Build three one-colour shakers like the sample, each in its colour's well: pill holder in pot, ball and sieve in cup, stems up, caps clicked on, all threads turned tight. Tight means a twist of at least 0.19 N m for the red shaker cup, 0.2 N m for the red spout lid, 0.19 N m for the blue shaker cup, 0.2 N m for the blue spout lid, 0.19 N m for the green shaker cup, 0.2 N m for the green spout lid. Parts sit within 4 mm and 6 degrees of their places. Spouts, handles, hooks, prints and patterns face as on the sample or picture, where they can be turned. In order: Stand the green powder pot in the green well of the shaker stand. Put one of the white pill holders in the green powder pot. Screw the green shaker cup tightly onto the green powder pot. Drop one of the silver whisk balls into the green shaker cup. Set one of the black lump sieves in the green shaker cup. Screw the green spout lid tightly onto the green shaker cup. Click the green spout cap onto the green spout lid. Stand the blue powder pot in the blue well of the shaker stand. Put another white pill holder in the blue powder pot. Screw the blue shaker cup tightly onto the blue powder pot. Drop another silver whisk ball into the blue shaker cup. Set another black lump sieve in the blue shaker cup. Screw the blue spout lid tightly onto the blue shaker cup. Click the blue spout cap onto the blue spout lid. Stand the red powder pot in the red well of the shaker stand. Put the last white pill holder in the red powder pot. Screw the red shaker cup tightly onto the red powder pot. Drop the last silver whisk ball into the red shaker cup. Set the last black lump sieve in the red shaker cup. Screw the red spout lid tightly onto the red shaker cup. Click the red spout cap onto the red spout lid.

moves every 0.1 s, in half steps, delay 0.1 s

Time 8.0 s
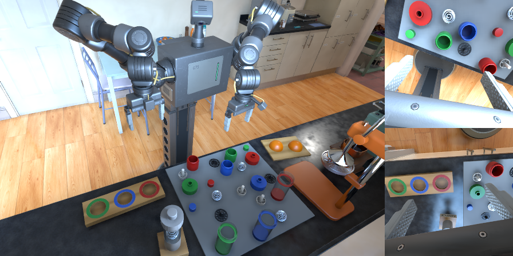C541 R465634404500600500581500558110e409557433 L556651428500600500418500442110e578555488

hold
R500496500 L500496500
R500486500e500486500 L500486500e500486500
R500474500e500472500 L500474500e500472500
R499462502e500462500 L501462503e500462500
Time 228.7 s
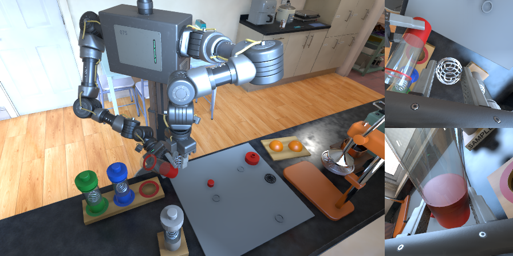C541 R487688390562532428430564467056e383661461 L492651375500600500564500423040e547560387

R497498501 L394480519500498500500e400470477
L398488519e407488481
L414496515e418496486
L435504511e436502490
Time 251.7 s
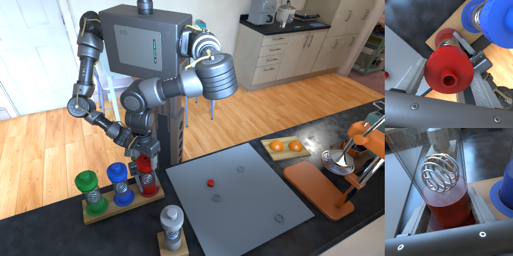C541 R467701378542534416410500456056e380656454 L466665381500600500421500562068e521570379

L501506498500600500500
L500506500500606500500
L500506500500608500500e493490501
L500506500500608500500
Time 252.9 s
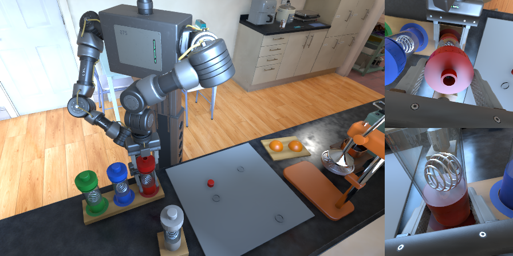C541 R467701378542534416410500456056e380656454 L466665381500600499599500516068e516561380

L500504500502608501500e492488503
L501504503502608501500e496502500
L502504501500608500500
L502504501502608501500
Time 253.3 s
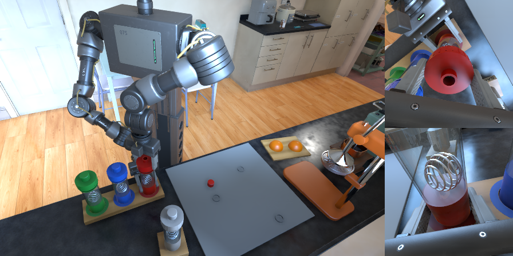C541 R467701378542534416410500456056e380656454 L465665381500600499581500442068e516560380

L500504500502608501500
L500504500501608498500e499510497
L500504500501608498500
L502504501502608501500
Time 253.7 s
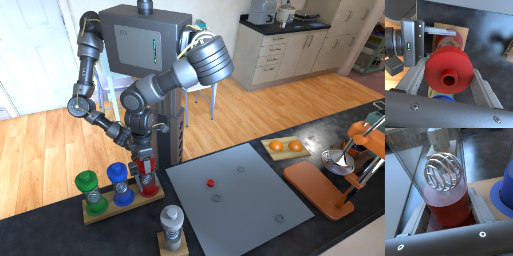C541 R467701378542534416410500456056e380656454 L465665381500600499516499401068e516561380

L502504501502604501500
L502504501501592498500e498504499
L500504500501574498500e502514496
L501504498501556498500
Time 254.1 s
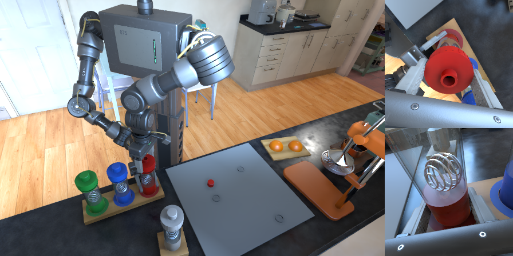C541 R467701378542534416410500455056e380656454 L465665381500600499452499412068e516561380

L503504499501540498500
L502504501501534498500
L500504500501534498500
L501504498501536498500
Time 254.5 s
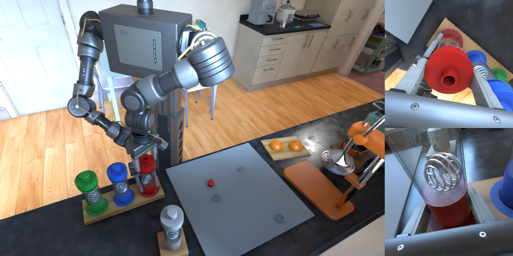C541 R467701378542534416410500456056e380656455 L465665381500600499431499428068e516561380

L503504499501534498500
L502504501501534498500
L500504500501534498500
L501504498501526498500
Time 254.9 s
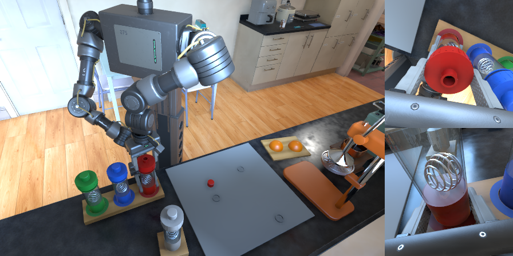C541 R466701378540534415409500457056e381657455 L465665381500600499417499445068e516560380

R500500500500498500500 L500500500500498500500
hold
L498500499
hold
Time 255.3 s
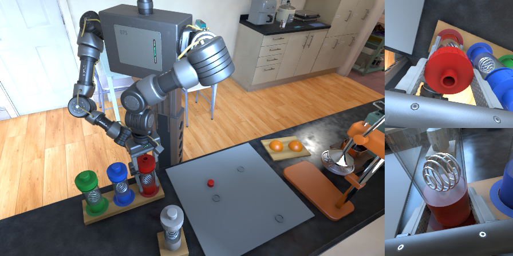C541 R467701378541534415410500456056e381656455 L465665381500600500417500444067e516561380

hold
L500500500500508500500
L500500500500514500500
L500500500500512500500
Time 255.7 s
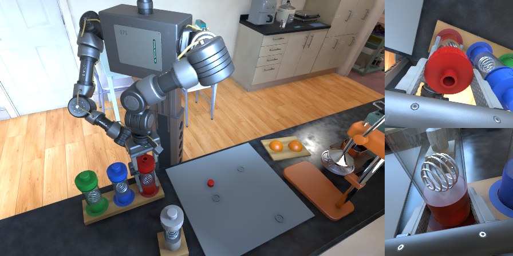C541 R466701378539534415409500458056e381657455 L465665381500600500415499447067e516560380

hold
hold
L502500501500506500510
hold
hold
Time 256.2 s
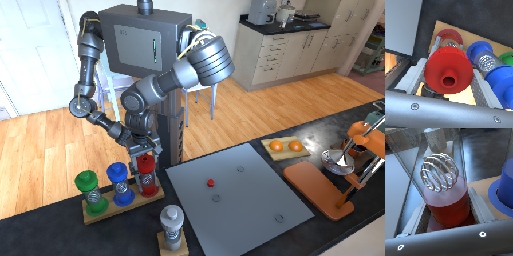C541 R466701378539534414409500459056e381657455 L465665381499600500415499448071e516560380

hold
L497498501
L497486501500496500500
L500472500500490500500
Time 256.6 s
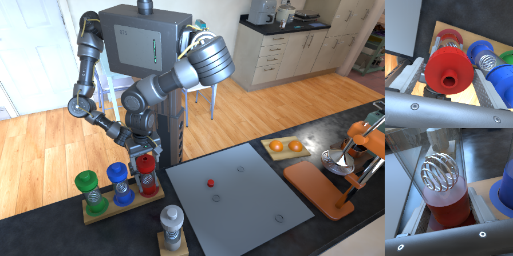C541 R466701378541534415410500457056e381656455 L465665381500600500414499450077e516560381

L502456501500488500500
L504448502501486498500
L512454503501486498500
L529468505500488500466
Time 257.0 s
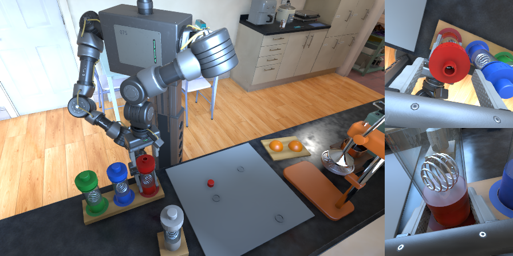C541 R466701378541534415410500457056e381656455 L466656381500600500419500442077e519553383

L553486509500488500500
L575504513500488500500e570498511
L592520516502486501500e588522510
L598530517500486500500e601544510
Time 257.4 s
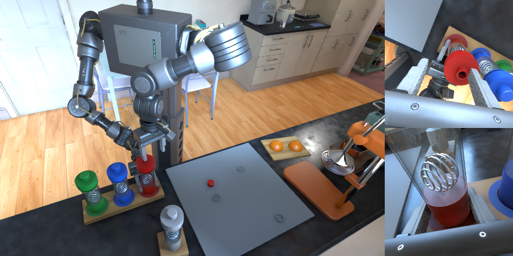C541 R466701378541534415410500457056e381657455 L478654383500600500424500435050e534554385

L598540517500488500500e599552515
L593546517500488500500e596562521
L592552516500488500500e591562527
L590556516500488500500e584554533
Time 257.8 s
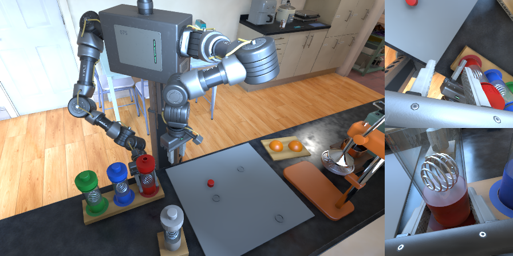C541 R466701378541534415410500457056e381656455 L499663387499600500431499427043e555566389

L585558516500488500500e583560539
L583562517501486498500e582566543
L579570515501486498500e570564544
L572574512498488499500e563562545
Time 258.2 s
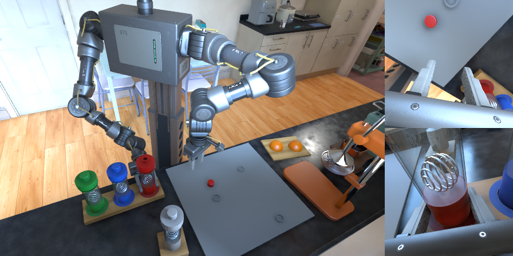C541 R466701378541534415410500457056e381656455 L517676390500600500438500421043e572579398

L563578512498488499500
L551576509500488500500
L534568507500488500500
L521556503498486499500
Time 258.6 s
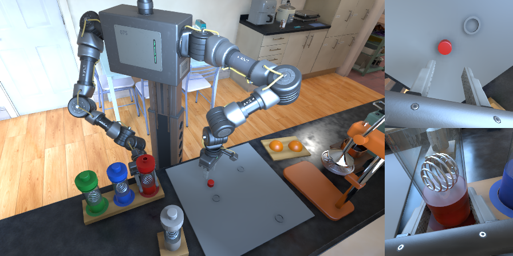C541 R467701378541534415410500457056e380657455 L530692392500600500446500416043e579589404

L508540502498486499500
L502526501500488500500
L499514502
hold
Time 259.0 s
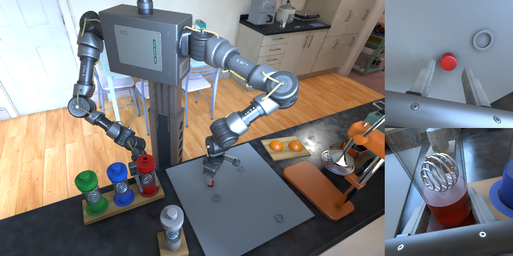C541 R466701378541534415410500457056e381657455 L532700392500600500453500411043e579593404

hold
hold
hold
L500510500
L500520500
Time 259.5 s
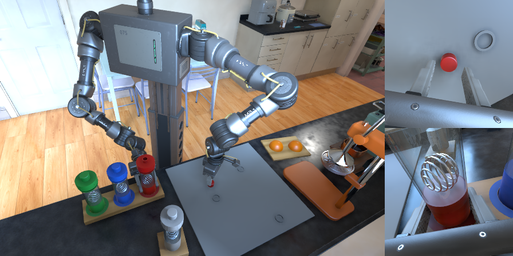C541 R466701378541534415410500457056e381657455 L532701392500600500454500411043e579593404

L500526500
L500526500
L500522500
L499514502
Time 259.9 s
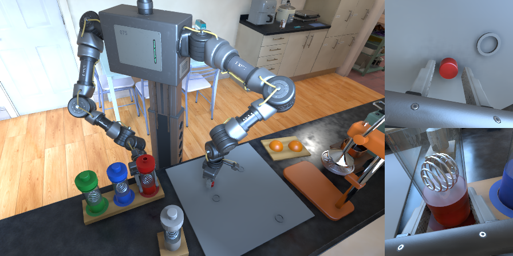C541 R466701378541534415410500457056e381657455 L532707392500600500454500411043e577596403

L499508502
hold
hold
L500498500499500502477
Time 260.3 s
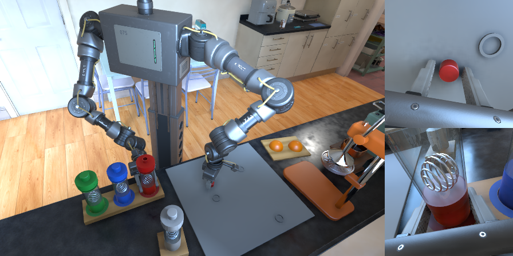C541 R466701378541534415410500457056e381657455 L532708392500600500453500411043e577597403

hold
hold
hold
L498498499
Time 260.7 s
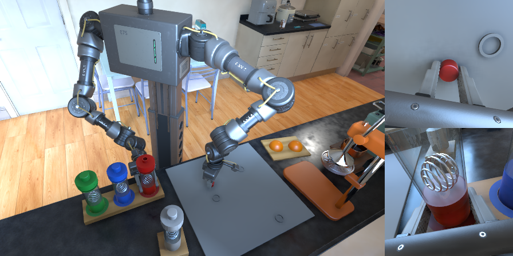C541 R466701378541534415410500457056e381657455 L532708392499600500453499412028e577597403

L498486499
L498468499500500500490
L489442499
L478420496e494458493
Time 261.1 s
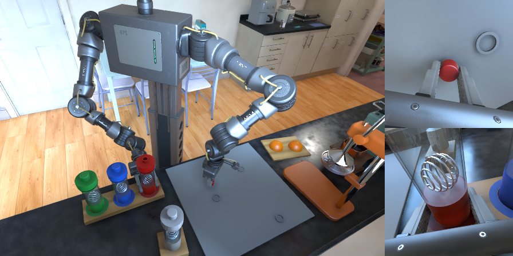C541 R466701378541534415410500457056e381657455 L531701392499600499453499411028e579593404

L460412492501498498500
L443408491
L429412487
L423420486
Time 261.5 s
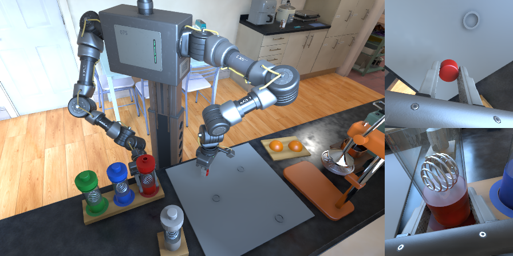C541 R467701378541534415410500457056e381657455 L520682390500600499454499411028e573584398

L416426485
L412430485
L408436484e415450456
L405440482e409446459
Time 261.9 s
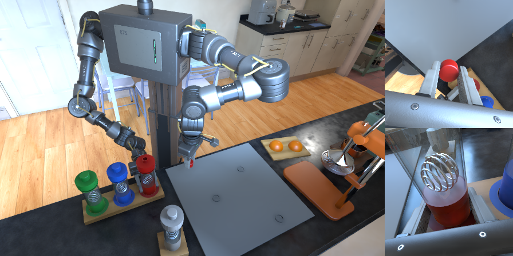C541 R467701378541534415410500457056e381657455 L502667387500600500454500411028e557574389

L403444481e407436467
L402448483e404440475
L404454484
L410462484
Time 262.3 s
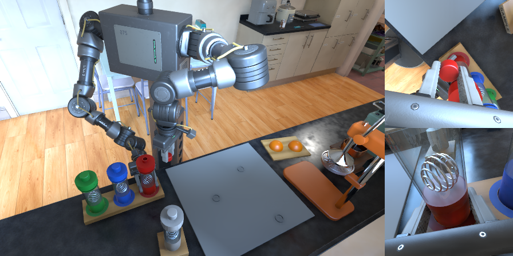C541 R466701378541534415410500457056e381656455 L481656383500600500454500411028e537562383

L423474486
L437486488
L457498493
L474506494
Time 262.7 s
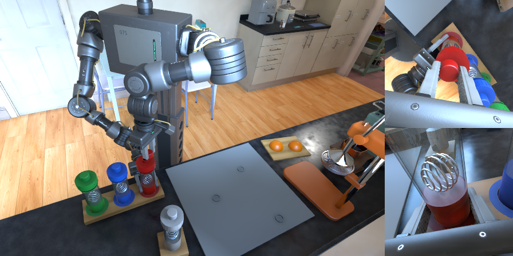C541 R466701378541534415410500457056e381656455 L467652381500600500454500411028e524560381

L490508498
L498504499
hold
hold
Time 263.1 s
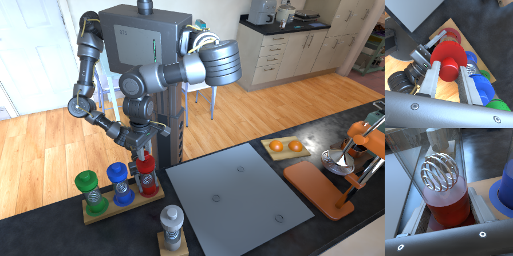C541 R466701378541534415410500457056e381656455 L466653381500600500454500411028e522561381

L499508502
L497514501
L497514501
L498510499
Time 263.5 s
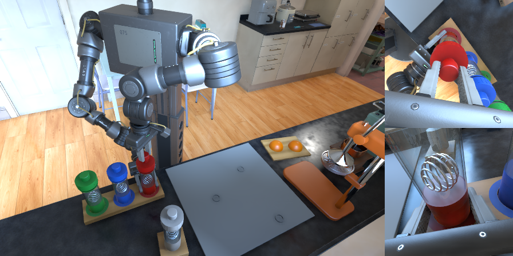C541 R466701378541534415410500457056e381656455 L465655381500600500454500411028e522563380

L500508500
L500508500
L500506500
hold
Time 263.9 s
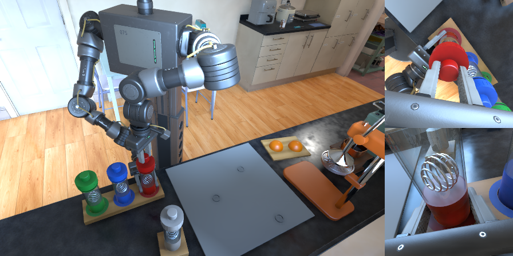C541 R466701378541534415410500457056e381656455 L465657381500600500454500411028e522564380

hold
hold
L499510502
L499516502500500500510
L500514500
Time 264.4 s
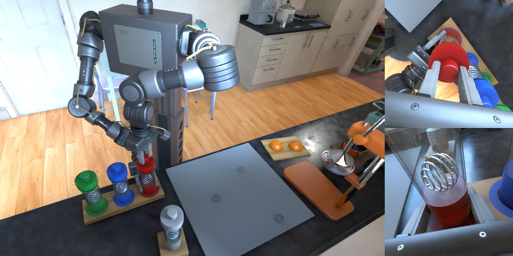C541 R466701378541534415410500457056e381657455 L465659381500600500454500411028e521565380

hold
hold
L500496500
L500484500
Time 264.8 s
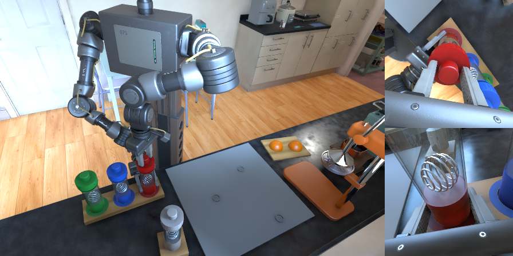C541 R466701378541534415410500457056e381657455 L465660381500600500454500411038e521566380

L500474500
L500476500
L499484502
L500492500
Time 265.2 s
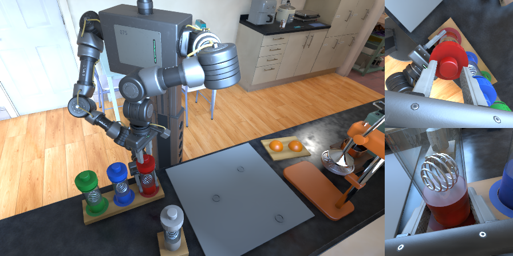C541 R466701378541534415410500457056e381656455 L465655381500600500454500411038e522563380

L500496500
hold
L499500502500500500475
hold
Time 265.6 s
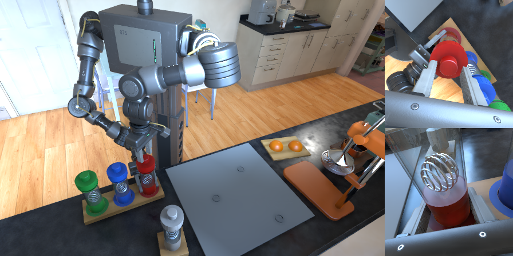C541 R466701378541534415410500457056e381656455 L465655381500600500454500411036e522562380

L500500500
hold
hold
L500506500
L500512500e494504499
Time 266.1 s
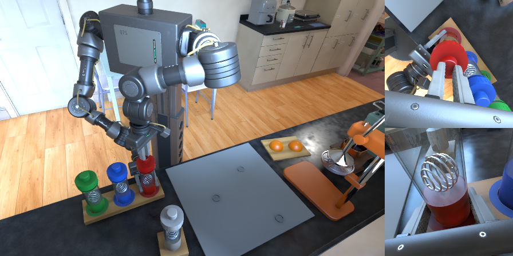C541 R466701378541534415410500457056e381656455 L465655381500600500454500411013e522563380

L500516500e494504499
L500520500
L500526500
L500532500
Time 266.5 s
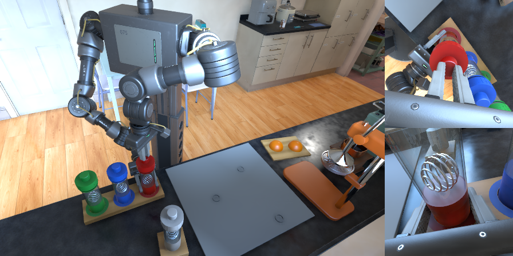C541 R466701378541534415410500457056e381656455 L465655381499600499454499411013e522562380

hold
hold
R499502497
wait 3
R499502497500500500517 L500518500
R498502499 L500504500503500499540
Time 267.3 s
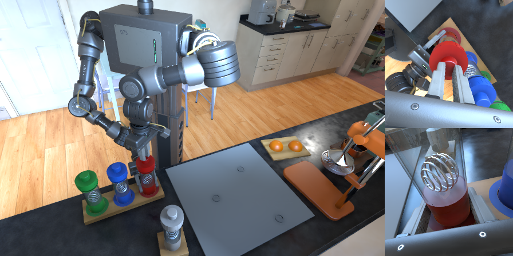C541 R466701378541534415410500457056e381657455 L465656381500600499454499411013e521562380

R493500510 L500490500502500501540
R487494527 L502474501500500500540
R478488552 L506450505500500500540e510458511
R469482567 L514438509500500500540e515436520
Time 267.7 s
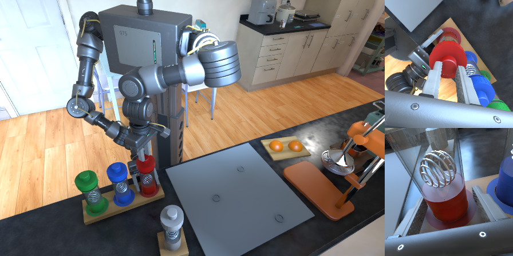C541 R464701382541534415410500457073e376658457 L466652381500600500454500411037e523558382

R466482563 L531446514e532446522
R473484553 L547464518e551468519
R482488538 L559482516
R489492524 L562492514
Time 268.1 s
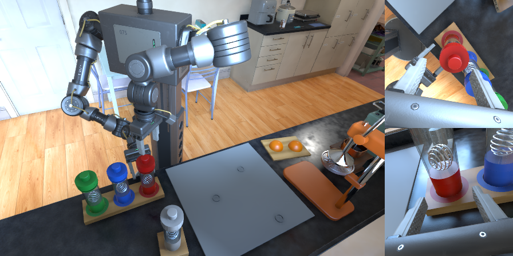C541 R458697395541534415410500457073e368659461 L473642384500600500454500411070e532550386

R495496511 L547496513
L528498511
L512500508
hold
